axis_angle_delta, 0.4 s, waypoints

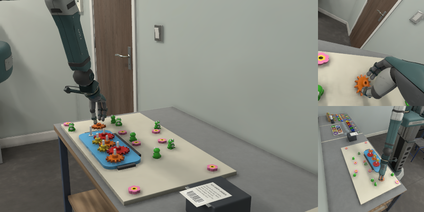R 445 467 51, 0 0 -100, 66 75 0, 32, tips 15 23 125, 24 71 125, 7 70 126. Base. Camera 212 -945 503, 32 91 -27, 94 -34 0

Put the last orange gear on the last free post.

position: 0.0 0.0 -1.4; rotation: 0.84 0.24 0.48 0.1; gripper: 1.6; thumb: 0.0 0.8 0.0; index: 0.0 -0.8 0.0; middle: 0.0 -1.0 0.0
